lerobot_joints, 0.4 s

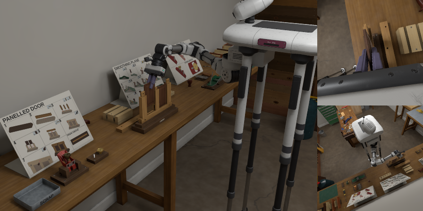R joints 29 98 -74 117 -76 67 1, 603 330 244, 1 55 -84, 100 -2 0, 11. Torso joints 663. Base. Camera -450 1820 931, 51 -76 -41, -83 -55 0
{"j1.pos": 29.3, "j2.pos": 98.4, "j3.pos": -73.7, "j4.pos": 116.8, "j5.pos": -75.8, "j6.pos": 67.2, "j7.pos": 1.0, "grip.pos": 10, "t1.pos": 663.5, "forward.pos": 0.0, "left.pos": 0.0, "turn_left.pos": 0.0}

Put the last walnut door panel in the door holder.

{"j1.pos": 29.9, "j2.pos": 95.5, "j3.pos": -79.2, "j4.pos": 119.2, "j5.pos": -81.2, "j6.pos": 63.6, "j7.pos": 1.7, "grip.pos": 0, "t1.pos": 663.5, "forward.pos": 0.1, "left.pos": 0.0, "turn_left.pos": 0.0}
